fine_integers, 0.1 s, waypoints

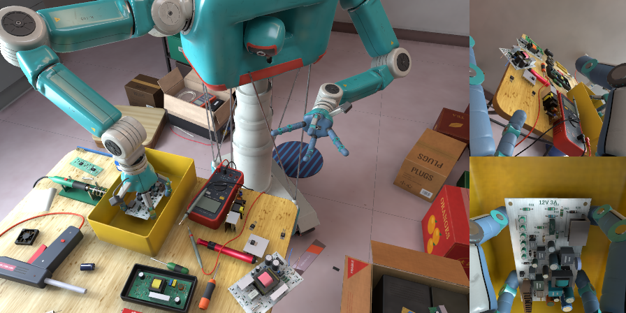R 307 -467 45, 0 1 -100, -100 0 0, 88, tips 0 -51 123, 51 0 124, 0 50 124, -52 0 124. L 398 -56 132, 64 -77 0, 0 0 100, 74, tips 0 44 123, 90 0 113, 0 -43 123, -96 0 109. Camera 884 -478 725, -64 29 -71, 43 90 -3
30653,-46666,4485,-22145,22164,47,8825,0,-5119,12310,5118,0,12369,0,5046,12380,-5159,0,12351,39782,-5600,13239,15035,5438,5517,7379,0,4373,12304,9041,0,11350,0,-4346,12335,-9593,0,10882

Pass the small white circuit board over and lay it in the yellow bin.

30703,-46686,2560,-22130,22175,13,7386,0,-4736,12308,4500,0,12372,0,4532,12378,-4474,0,12366,39770,-5664,13279,15031,5437,5518,7447,0,4319,12285,9441,0,10976,0,-4418,12326,-9534,0,10903
